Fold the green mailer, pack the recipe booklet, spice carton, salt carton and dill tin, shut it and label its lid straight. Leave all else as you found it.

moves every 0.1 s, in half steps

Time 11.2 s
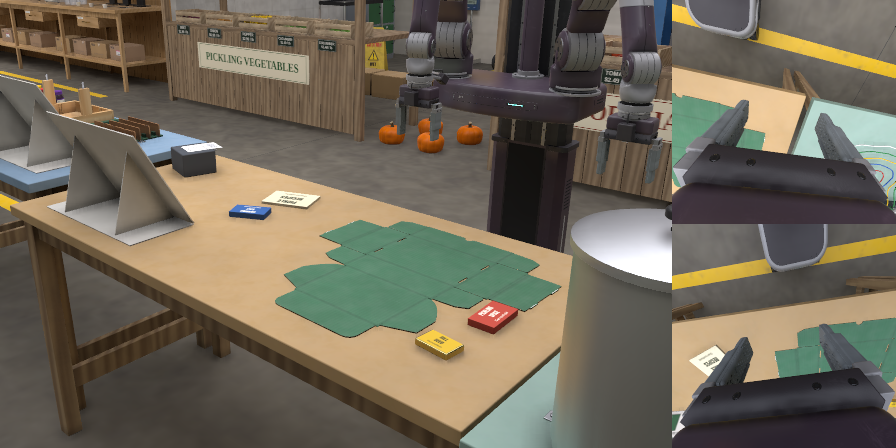C521 R555610706500600500576500435094e568490732 L658611617500600500576500435094e657497658

R499498502500500500460 L499498502500500500460
R473512487496500505460 L470508493497500503460
R430530461489500510460 L424524478490500508460
R401544443483500512460 L392536468486500511460
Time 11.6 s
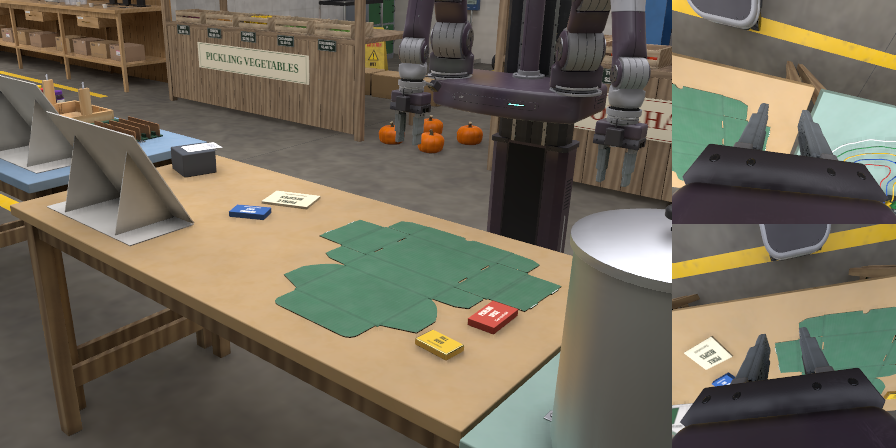C521 R546615700496600495576500435028e564493729 L647615614496600495576500435029e654499656

R392546439481500513460 L382538465485500513460
R392546439481500513486 L383538468484500515486
R393544440482500516500 L385538467484500515500
R393542440481500518500 L386536465484500515500
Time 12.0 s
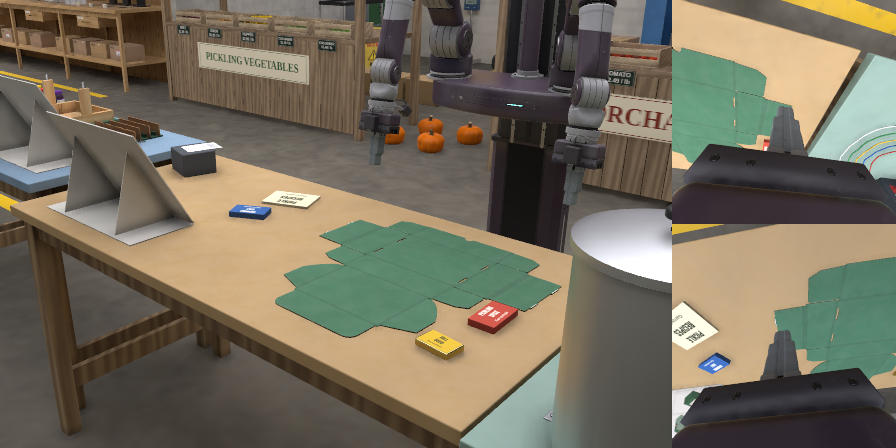C521 R523625686487598483576499435000e551505722 L622624606488598485576499435000e642507651

R393542440481500518500 L383536466484500515500
R391544441483500518500 L383536466484500515500
R391544441485500519500 L383536466484500515500
R392542439483502518500 L383534463483500514500
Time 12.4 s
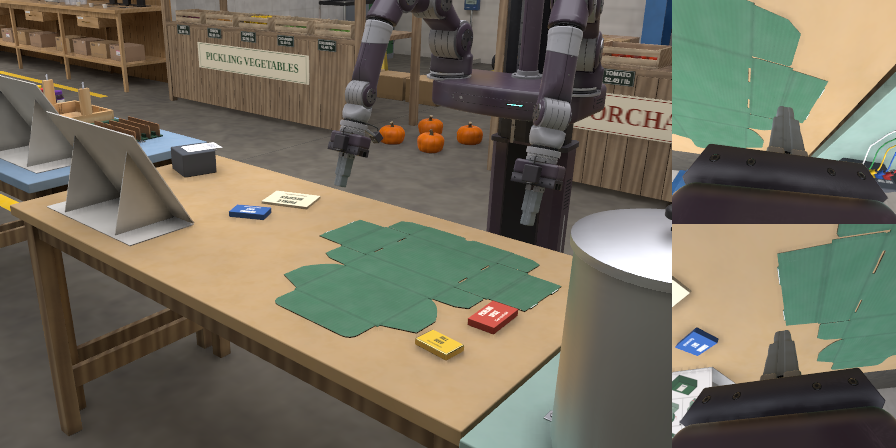C521 R500635672475593472576500435000e540521717 L598632598479594475576500435000e629519648

R393542440483502518500 L383534463481500513500
R398538444485500519500 L390532467482498511500
R408534451485502517500 L397530470484498510500
R423528458486502516500 L403526471484500510500
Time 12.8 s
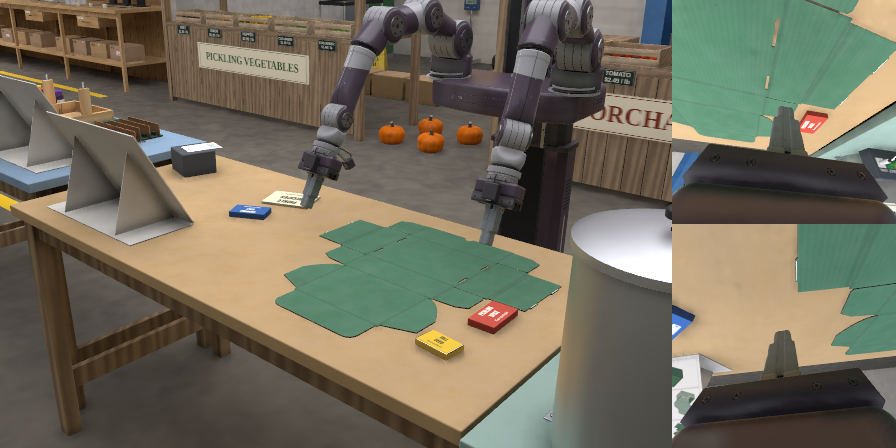C521 R479644660465586464575502433000e533539714 L575640591473589464577497436000e616531646

R454516476 L407526473486500511500
R485502493496500505500 L408524471488502512500
L429518478491502511500
L463506490
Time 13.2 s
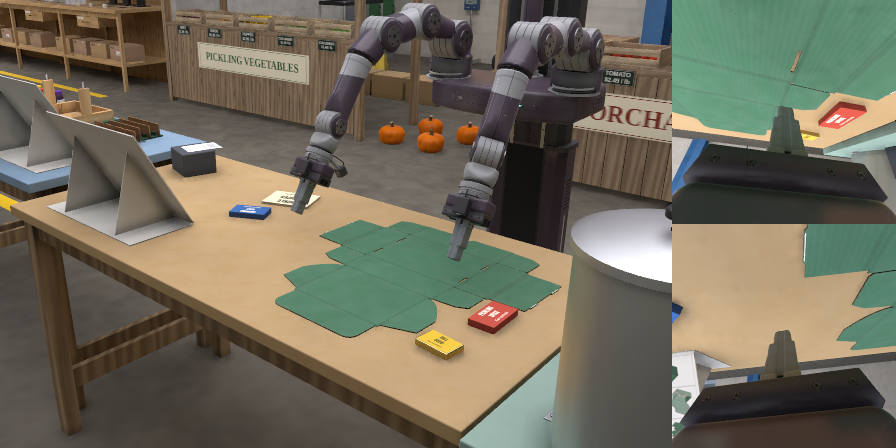C521 R476645658462584461574503433000e531545714 L559645586466584458576498435000e608543645

L488498497
hold
hold
hold
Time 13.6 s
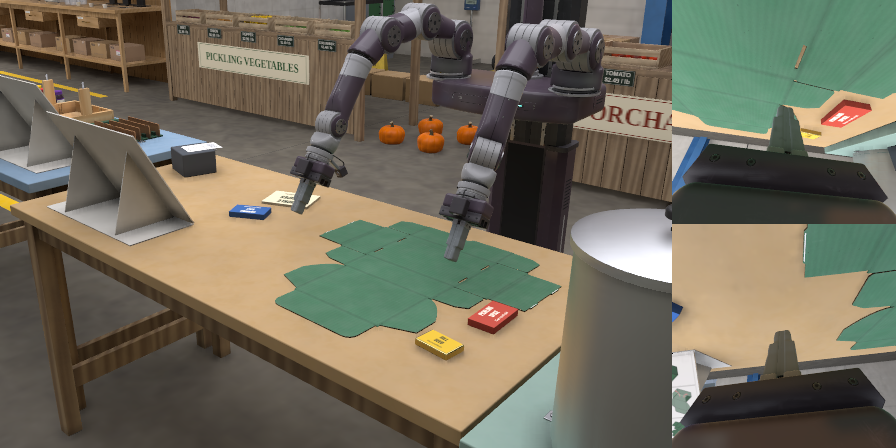C521 R476645658462584461574503433000e531545714 L558645585466584458576499435000e607544645

hold
hold
R501496503 L505496504
hold
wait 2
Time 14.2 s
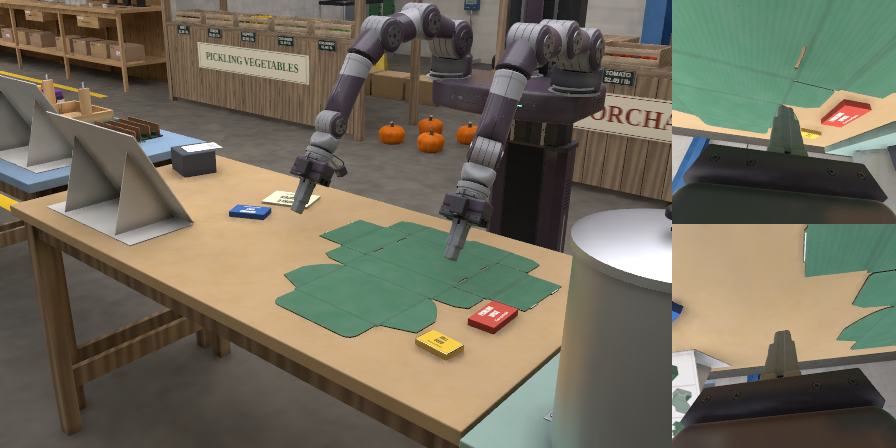C521 R476645658462584461574503433000e531545714 L558645585466584458576498435000e607544645

B500501500
B500509498
B499523494
B499537489
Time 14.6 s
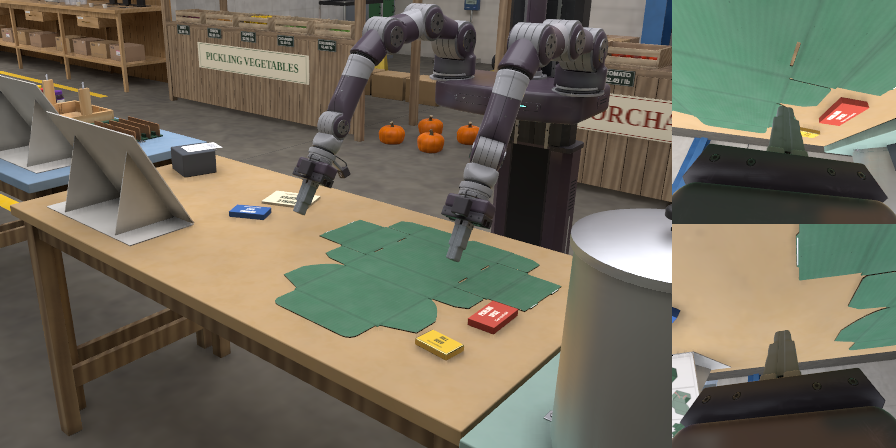C521 R478645657462584461574502432000e534545712 L560645583466584458576498434000e609544643

B499548487
B499554486
B499554486
B499547487
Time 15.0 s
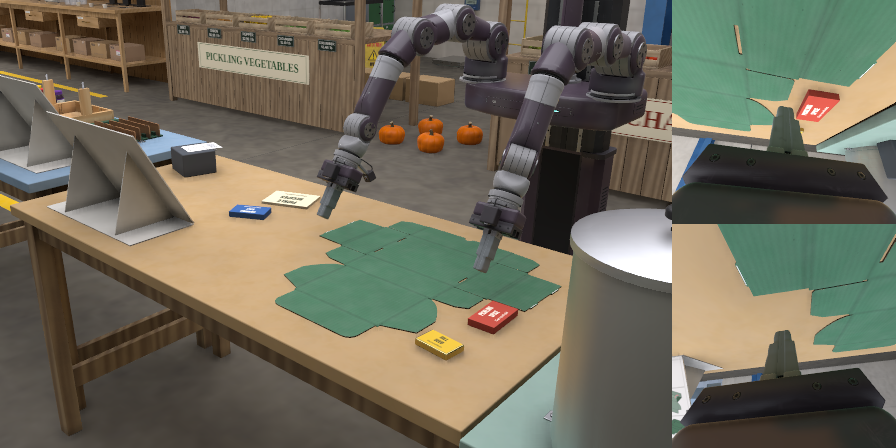C521 R493645647460584464571503429000e549545702 L572645570463584460573499431000e622544630

B500535490
B500520495
hold
hold
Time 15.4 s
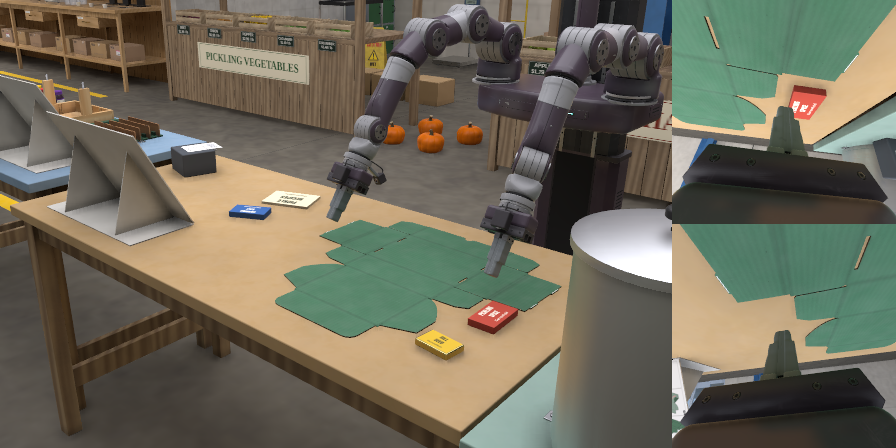C521 R497645644459584464570503428000e556545697 L575645567463584460572499430000e627543623

hold
hold
hold
hold
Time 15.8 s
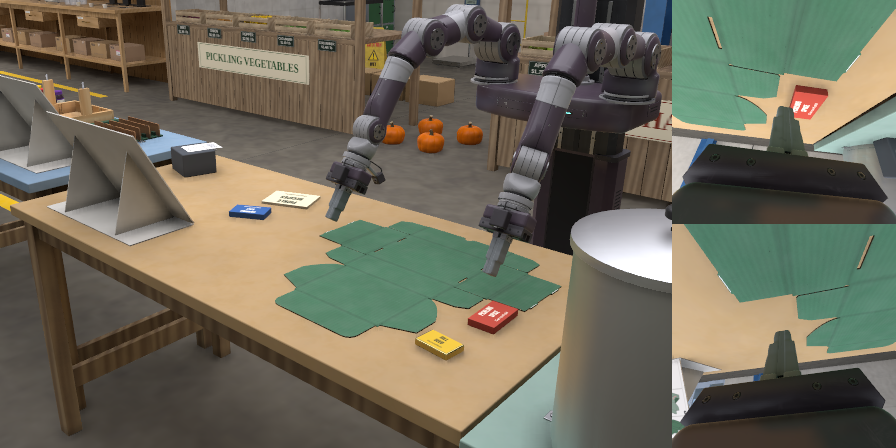C521 R497645645459584464570503428000e556545697 L575645567463584460572498430000e627544623

hold
hold
R497522501 L502522501
R495546497 L502546496
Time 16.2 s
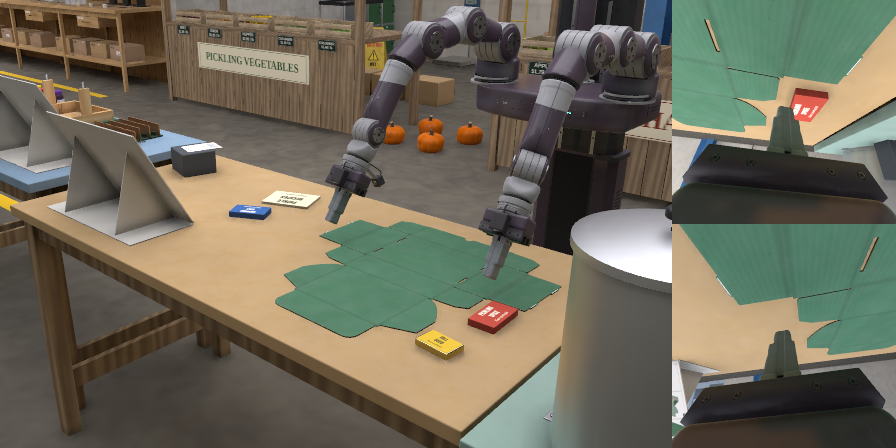C521 R497648645460584464570503428000e556547697 L575648567463584460572498430000e627545623

R495558497 L500558496
R495554497 L498554495
R498538499 L499536497
R502518501 L502520501
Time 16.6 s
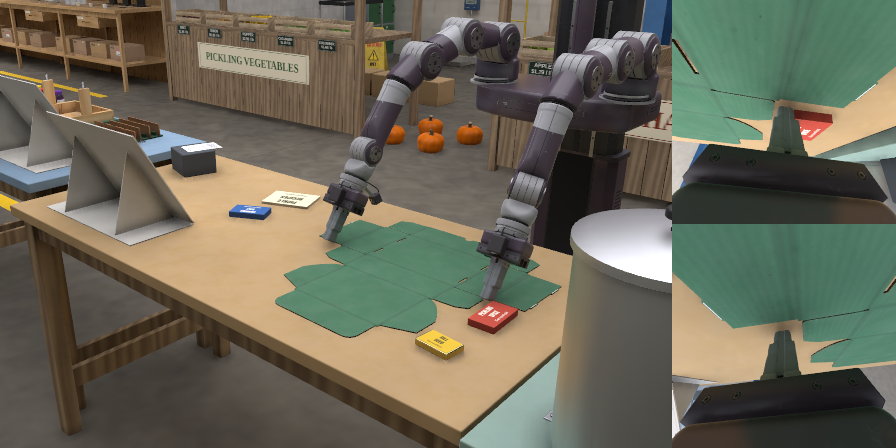C521 R495658644460584464570503428000e555559696 L574658565463584460572499430000e627557623

R503510503 L501510503
R503510503 L503510503
hold
R500502500 L504508502
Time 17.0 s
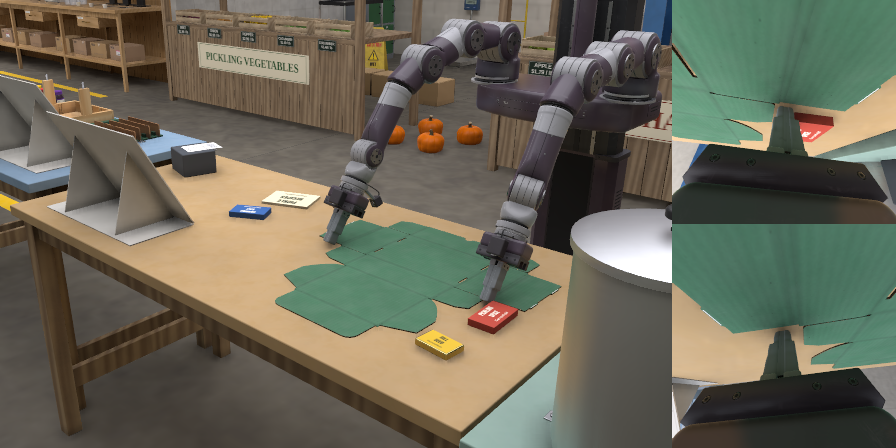C521 R495660644459584464570503428000e555561697 L574659565462583460572499430000e627559623

hold
hold
R506502505 L509504509
R516500514 L517500515
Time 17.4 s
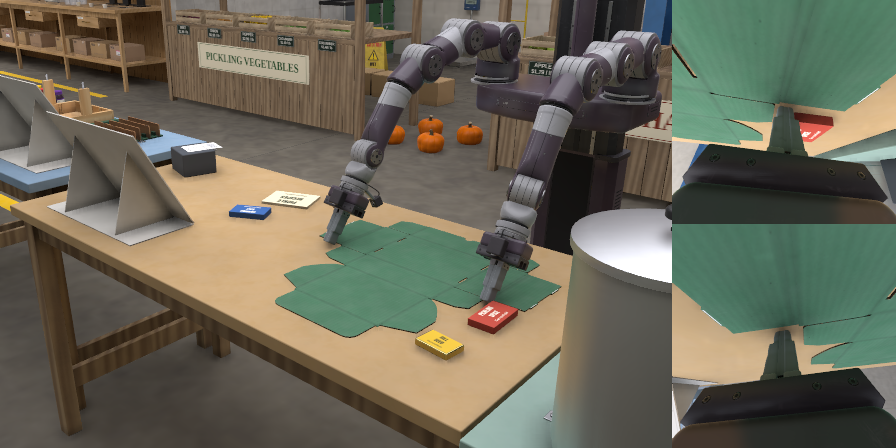C521 R496660644459584464570503428000e555561697 L574659566463583459572498431000e627559623

R529500529 L529500529
R542500543 L544500542
R552500555e554518556 L557500553502500501500e507480499
R557500557 L558500555
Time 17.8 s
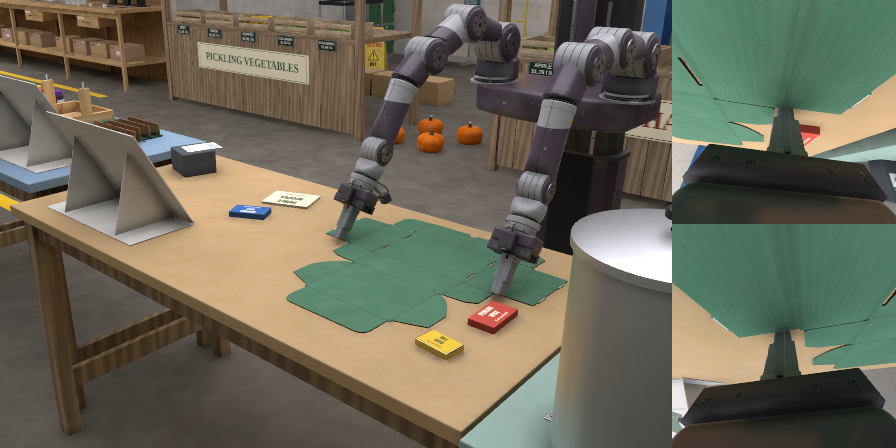C521 R503660651459584464570503428000e558557699 L582659574463583459572498431000e627551623

R566500568e583530582 L557500557
R560500561499498497500 L557500557
R546500548e553516553 L548500549
R532500535e538514542 L536502536
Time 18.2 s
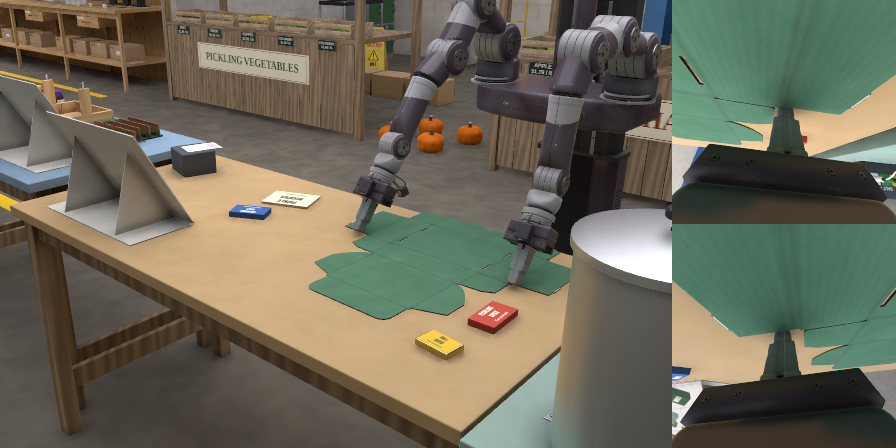C521 R515660663459584464570503428000e573560714 L593659585463583459572498431000e628545624

R519502522e519506522 L521500521
R507500510e502500505
Re498500499
L502500501
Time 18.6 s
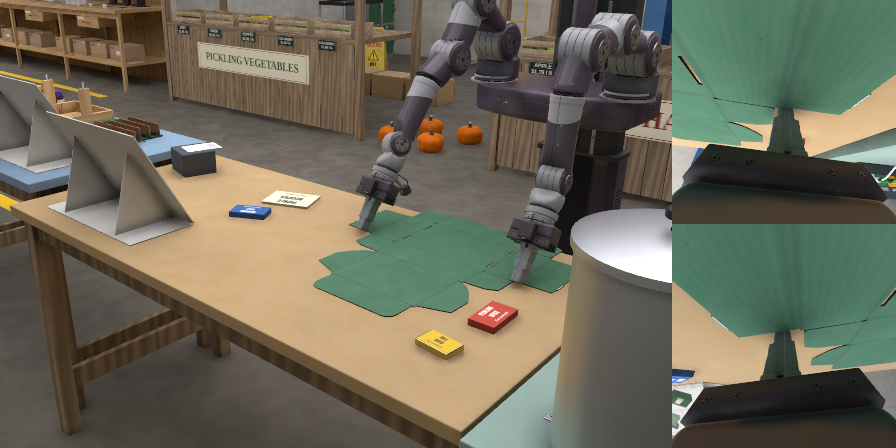C521 R516660665460584463570502429000e576561717 L595659587463584459572498431000e629544624

hold
R503498499500500500540
R503484493503500497540
R508470484507500494540 L502498501501500498500
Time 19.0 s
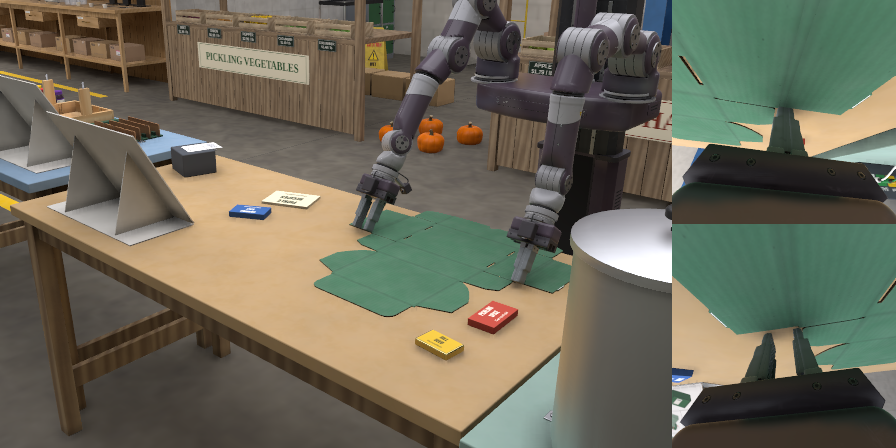C521 R516658664461585465570502429040e575558715 L595659587463584459572498431000e629544624

R524472476510500487540 L503486497504500495500
R543484474514498480540 L508470493506500492500
R543492478514498480526 L513472491509498491500
R534494485512498484500 L517486492509498491500
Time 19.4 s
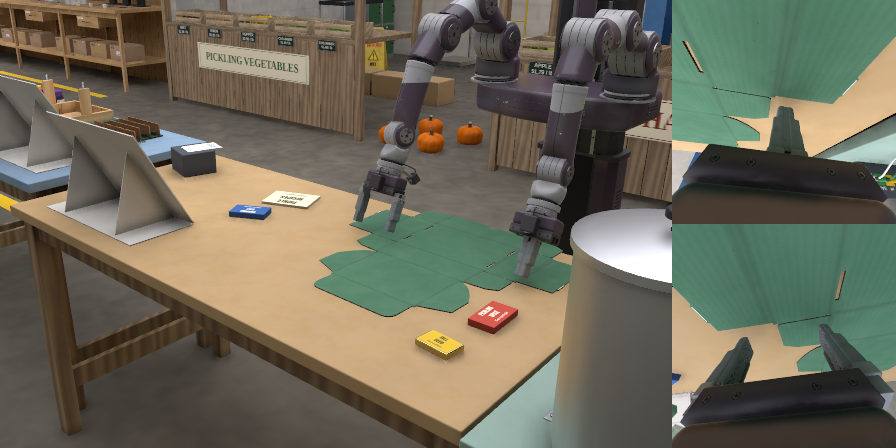C521 R524655659473592473571500430093e566543701 L597655585469588464573498431000e630539624

R527496490510498487500 L520494496509500489500
R525496489508498488500 L521496498509500489500
R524494487507500490500 L521496497509500489500
R525494489509500491500 L521496497511500490500
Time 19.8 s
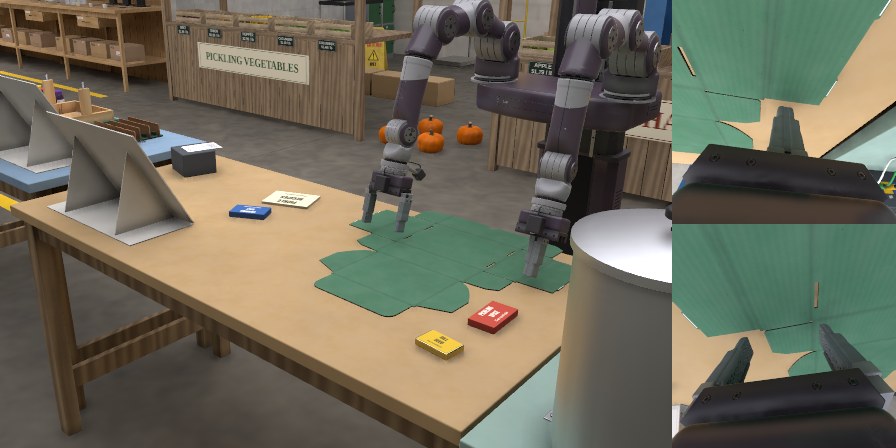C521 R529655656481596478572498430093e562538692 L601655584476592470572497431000e632537622

R529496489511500490500 L525498494514500489500
R531494486514500489500 L531498495516500485500
R533494482514500489500 L530496496516500485500
R542496480516500485500 L537496497520500485500
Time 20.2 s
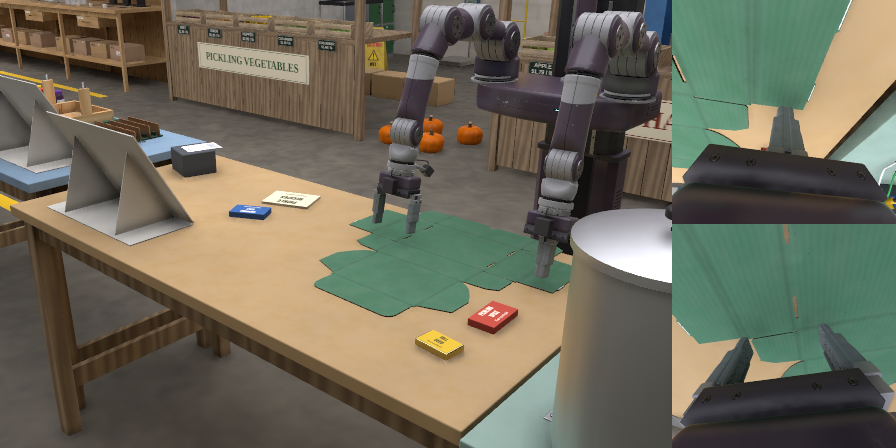C521 R536654653489599488571500430093e565537688 L607655583486597481572497431000e634536620

R555496471517500482500 L546494497526502481500
R570498462516500483500 L558498498527500479500
R581504454511498490500 L569506508522500481500
R575516457505498494500 L567514518512500488500
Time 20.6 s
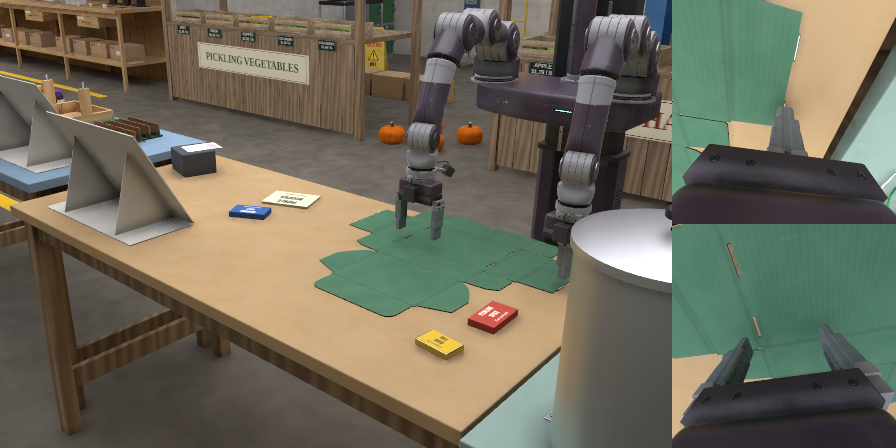C521 R551655644498600499572500430093e573541681 L620655584498600499572500430000e639538616

R555530471502500496500 L560528528505500494500
R531532486 L540530527
R511522494 L515522520
R500514500 L497510512
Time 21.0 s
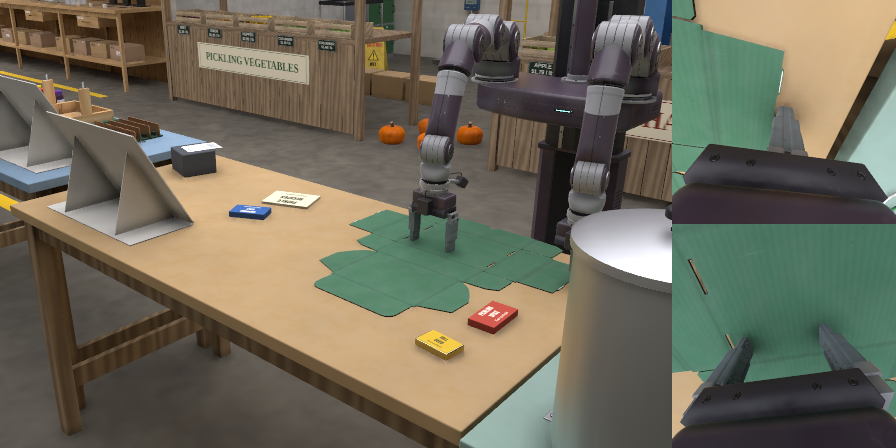C521 R557661641500600500572500430093e577547678 L626661588500600500572500430000e642540614

R499510502 L493504510
R501512503500500500500 L493500510
R501516503 L491498509
R501520503 L491498509
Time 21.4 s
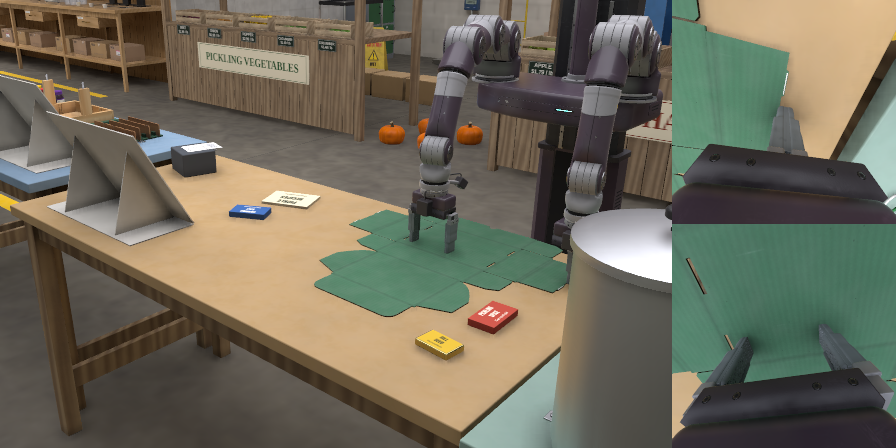C521 R557661641500600500572500430093e577548678 L626661589500600499572499430000e640541615

L491500509
hold
hold
hold
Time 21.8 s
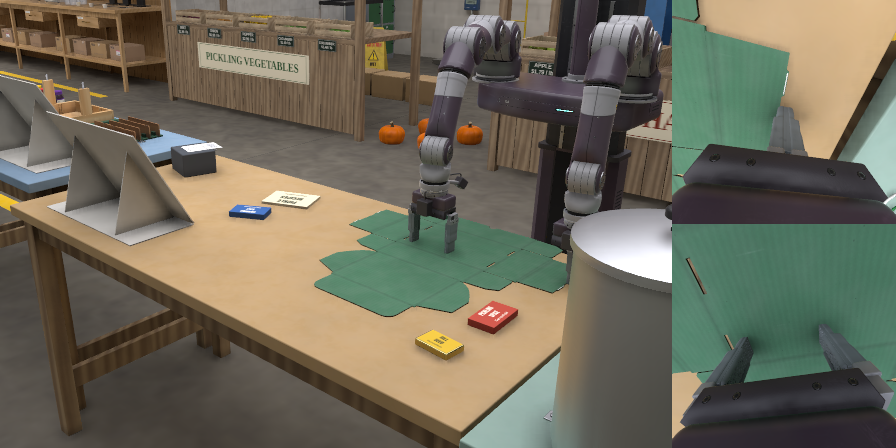C521 R557661641500600500572500430093e577549678 L626661589501600499572498430000e640541615

L494488508505500504500
L495478506506500505500
L493468510513500510500
L490462513518500517500
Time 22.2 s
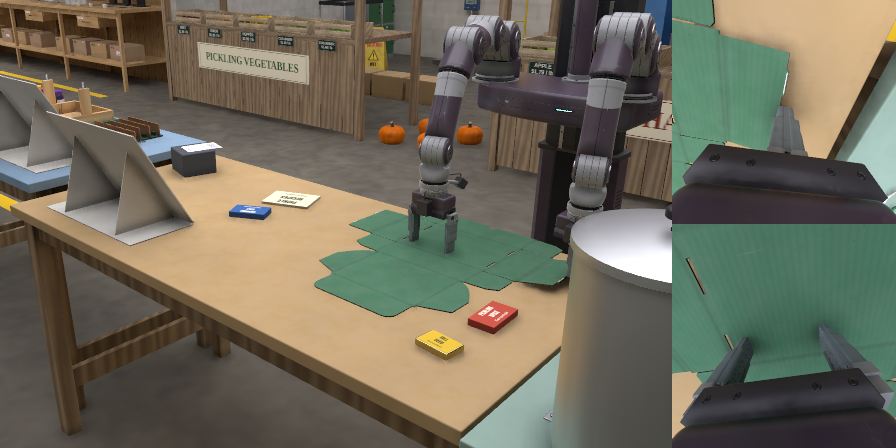C521 R557661641500600500572500430093e577549678 L625656589495600504571506430000e642538614

L483458518524500524500
L478458523526500525500
L470460532528500526500
L467466533525500522500
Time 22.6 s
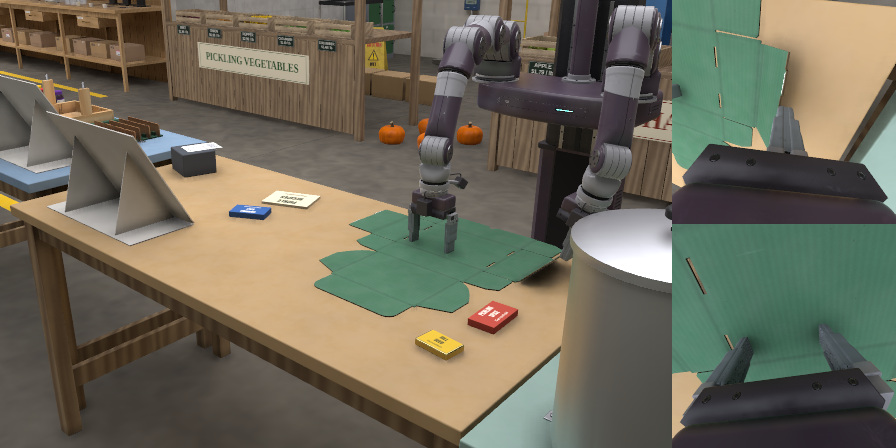C521 R557661641500600500572500430093e577549678 L621647594478595521568531433000e648533613

L491490509508500506500
L520514481490500489500
L528524464481500480500
L515520458480500477500
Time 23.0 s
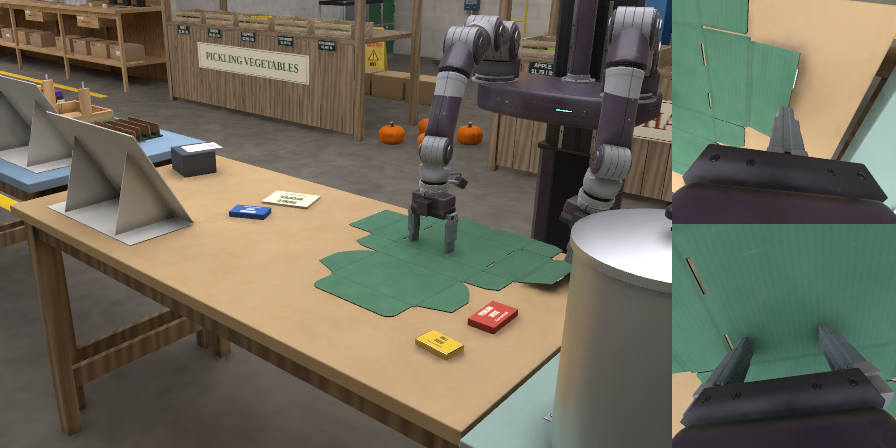C521 R557661641500600500572500430093e577549678 L624650589485598514570521432000e648533612

L480516449482500481500
L442510445484500486500
L419510465487500490500
L410512489489500491500
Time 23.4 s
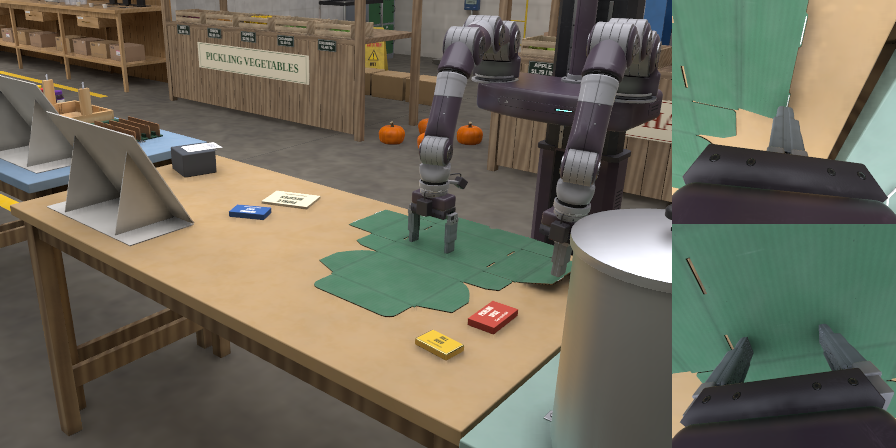C521 R557661641500600500572500430093e577549678 L612652581495600505571507430000e640541615

L407512506491500491500
L409516511490500493500
L429528511
L451538510
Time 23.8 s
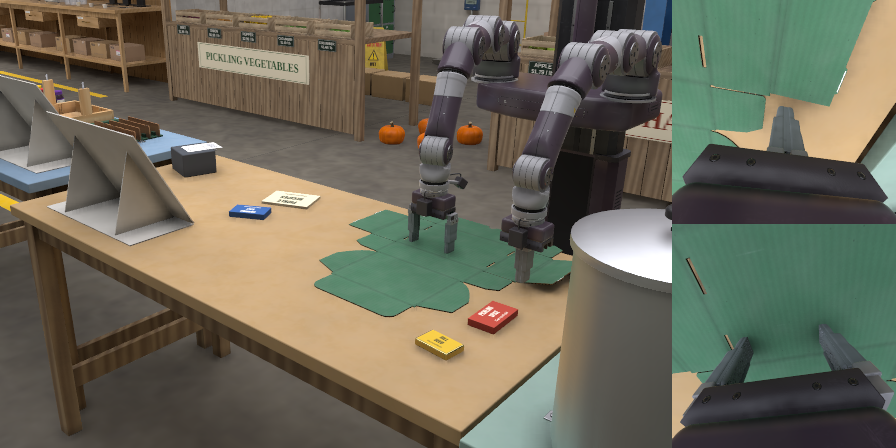C521 R557661641500600500572500430093e577549678 L595657583500600500572500430000e629552621

L474532508
L486520507
L490508507
L490502507
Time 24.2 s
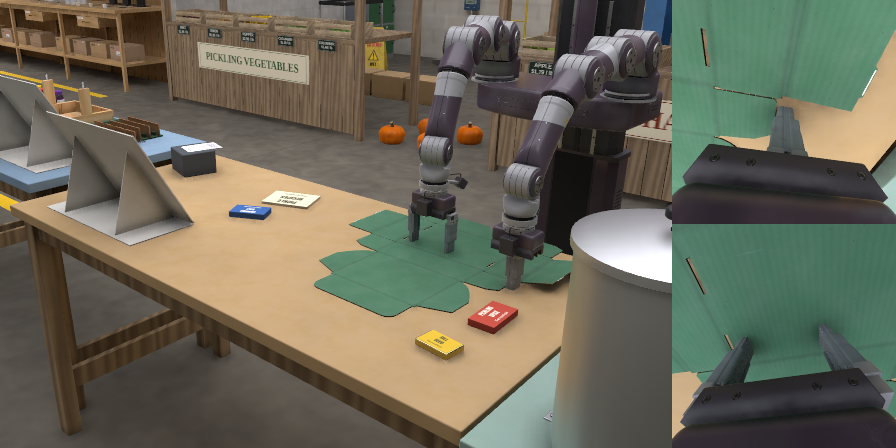C521 R557661641500600500572500430093e577549678 L592661585500600500572500430000e627558623

L492500507
L492500507
L493500506500500500500
hold
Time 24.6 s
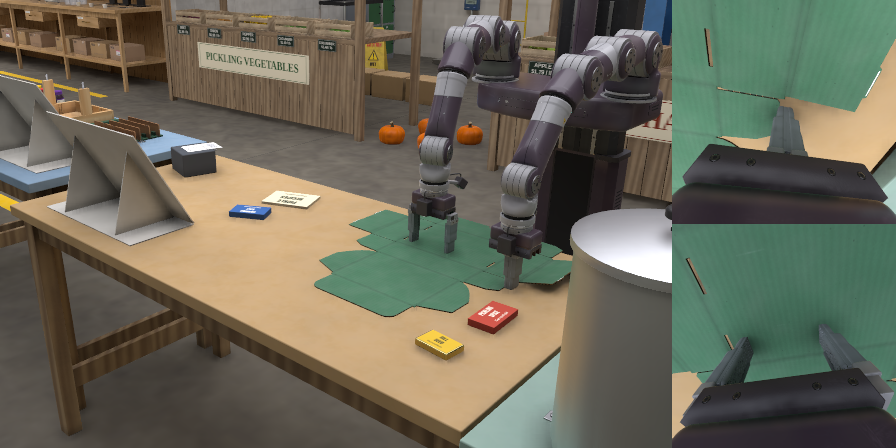C521 R557661641500600500572500430093e577549678 L591661585500600499572500430000e626558623

hold
L493484506505500504500
L492466507509500509500
L488458512517500516500
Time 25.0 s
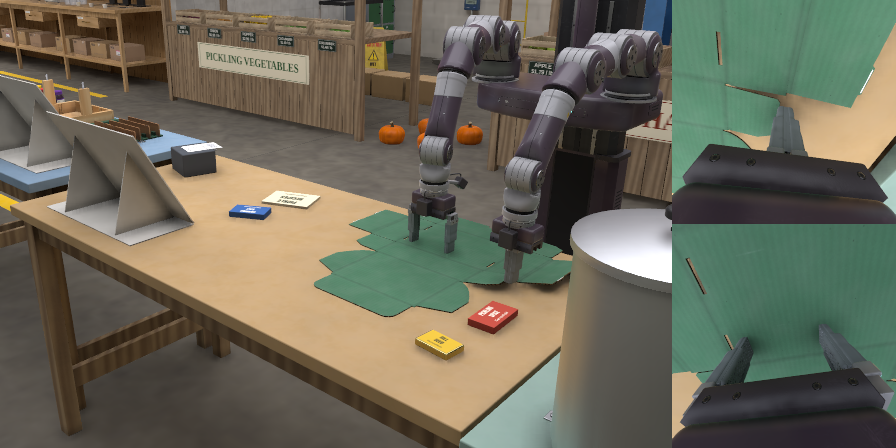C521 R557661641500600500572500430093e577549678 L591656585496600503572505430000e627554622

L484458517525500522500
L478464523528500526500
L474468528527500528500
L470474532526500525500
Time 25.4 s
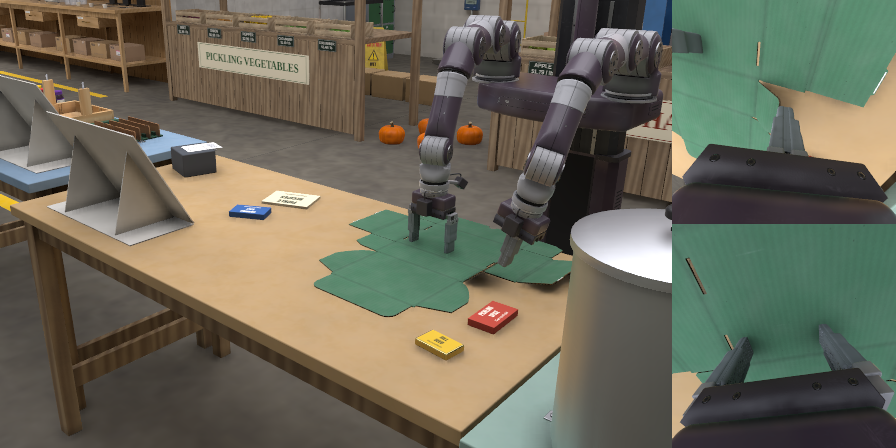C521 R557661641500600500572500430093e577549678 L587648589477595521568531433000e632549619

L465480539521500521500
L458496544509500509500
L453512549494500493500
L454534547484500482500
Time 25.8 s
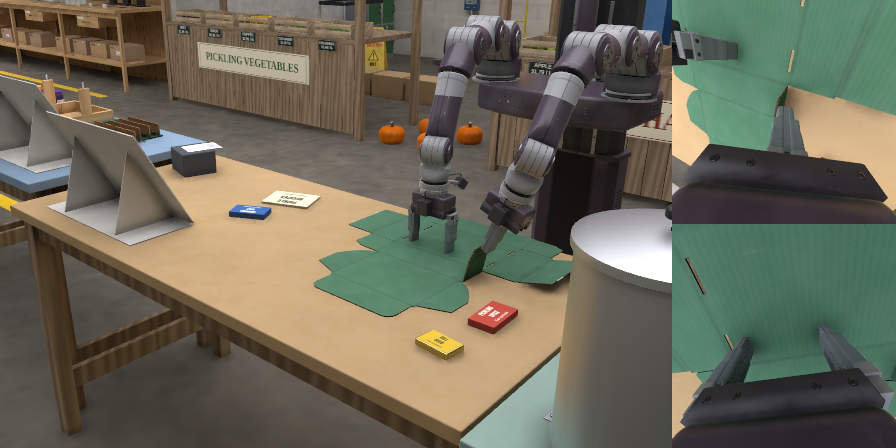C521 R557661641499600500572500430093e577549678 L579646598475594523567534434000e629546621

R503520503501500498500 L457544540479500475500
L465530532474500475500
L471532529474500475500
L478540525477500478500
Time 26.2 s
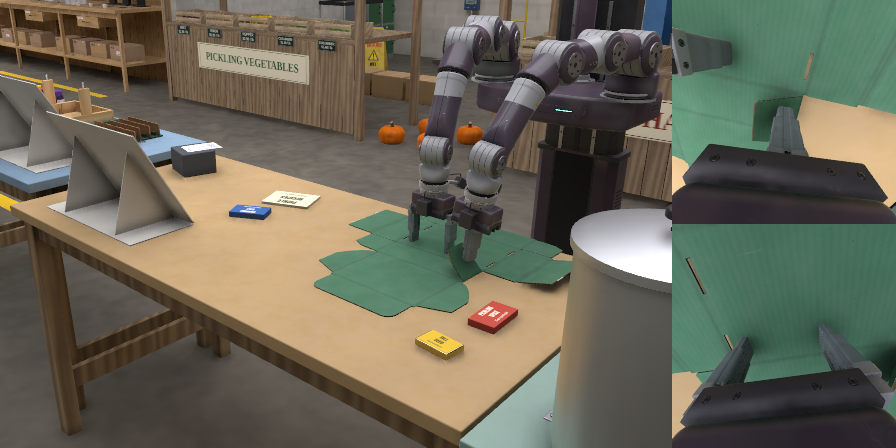C521 R557661641500600500572500430093e577549678 L572654604493600506571509431000e618552632

L487540518482500483500
L510516520490500489500
L537488524
L551472528
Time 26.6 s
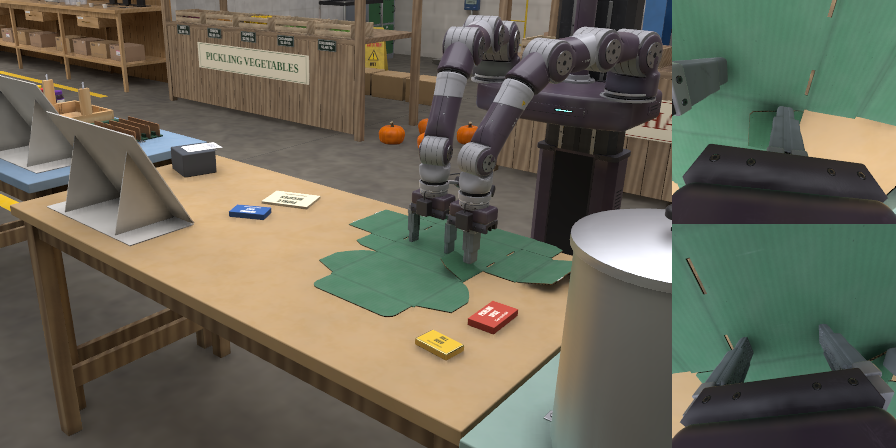C521 R557661641500600500572500430093e577549678 L575656609500600500572500430000e615551637

L550472525
L530482516
L511492505
hold
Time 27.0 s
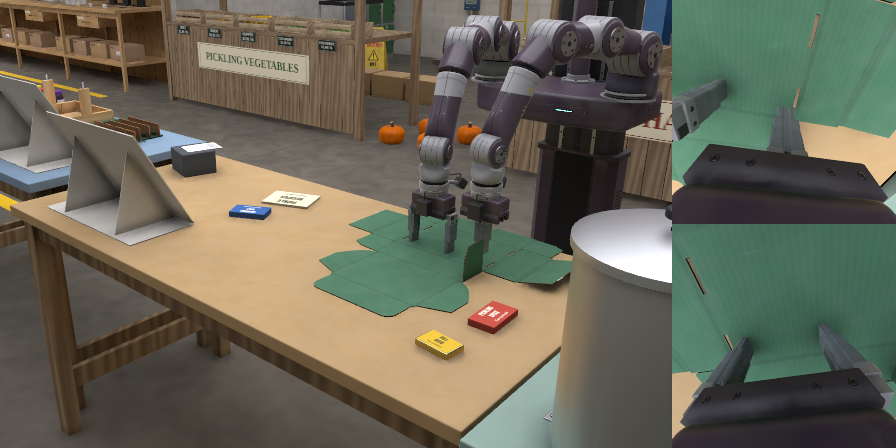C521 R557661641500600500572500430093e577549678 L581653612500600500572500430000e616542637

L501500498500500500500
L500500500
hold
hold
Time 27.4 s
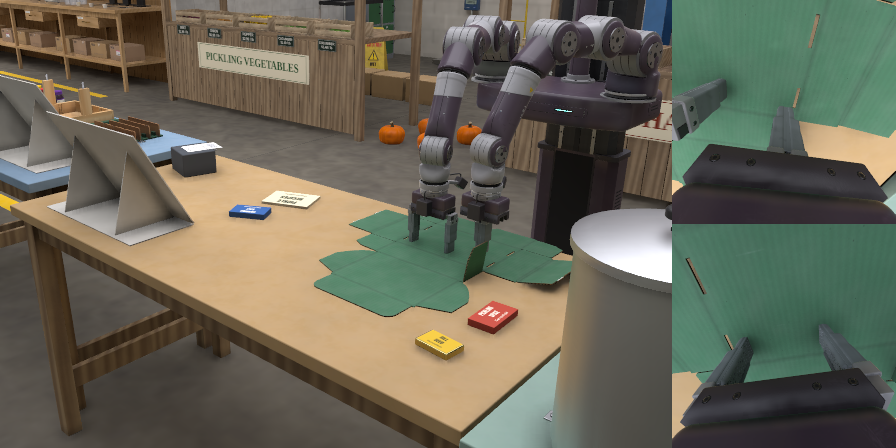C521 R557661641500600500572500430093e577549678 L581653612500600500572500430000e616541637

hold
L499500497
L497502497
hold
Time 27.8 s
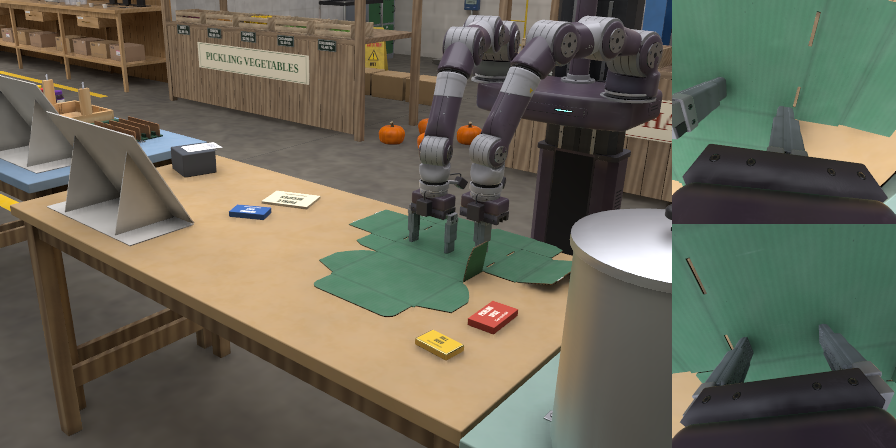C521 R557661641500600500572500430093e577549678 L580653612500600500572500430000e616542637

hold
hold
L521496540496500509500
L540494580493500519500
L545492584492498518500
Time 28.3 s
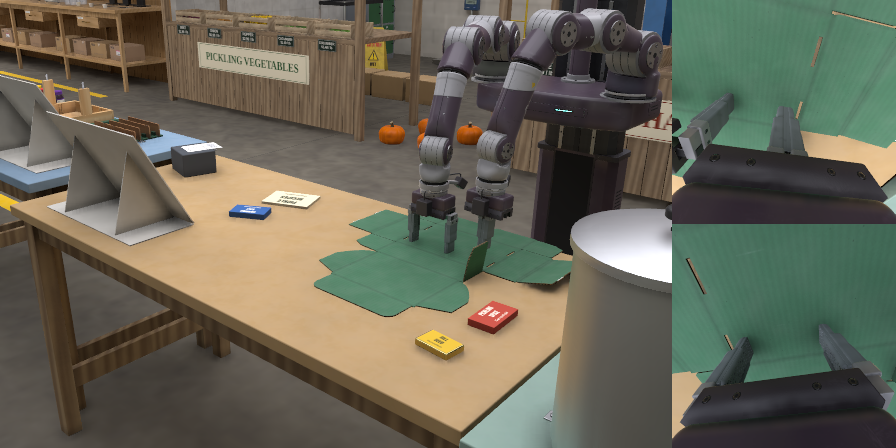C521 R557661641500600500572500430093e577549678 L584653620493600497572503430000e616535640

L538492570491498514500
L533494562491498514500
L539494573492500516500
L545494589494500522500
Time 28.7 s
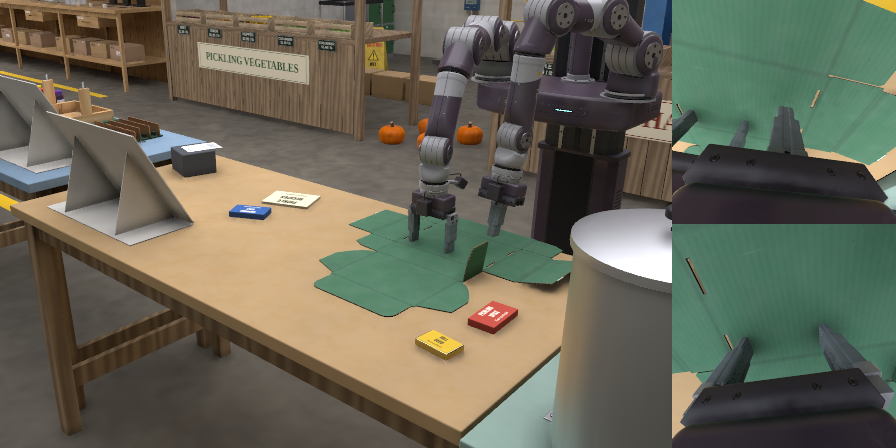C521 R557661641500600500572500430093e577549678 L593651635481598490572506431000e617527648

L550496598497500525500
L550504591497498525500
L547516584500498529500
L544526576505496533500
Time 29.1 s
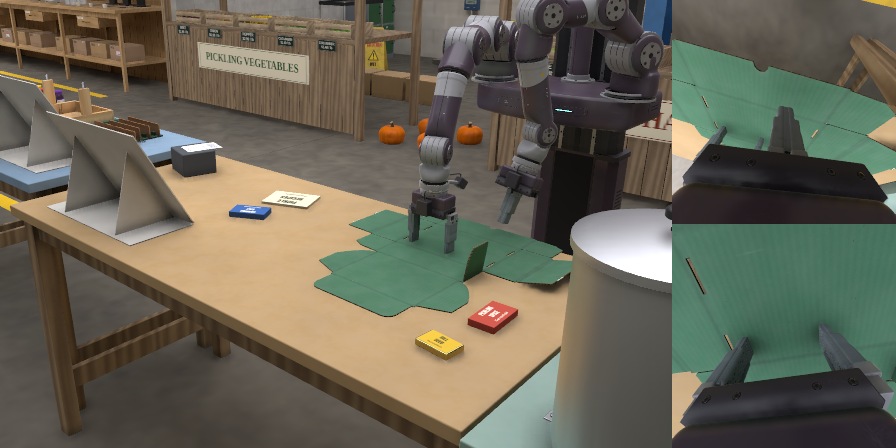C521 R557661641500600500572500430093e577549678 L603652655463592486570518431000e615531660

L542534570506496534500
L538542561505496531500
L519556535503496523500
L501566507500498515500
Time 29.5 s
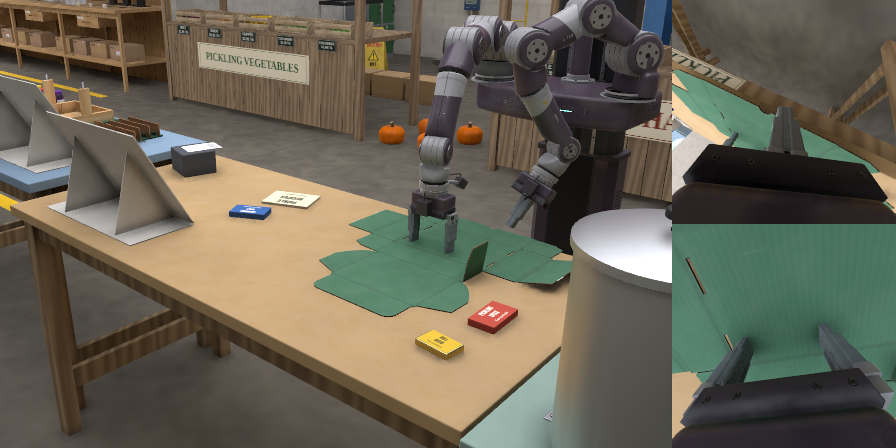C521 R557661641500600500572500430093e577549678 L610661668445582487567535434000e613552669

L487546485e526542492
L481516478498500499500
L486490483
L493478492499500497500
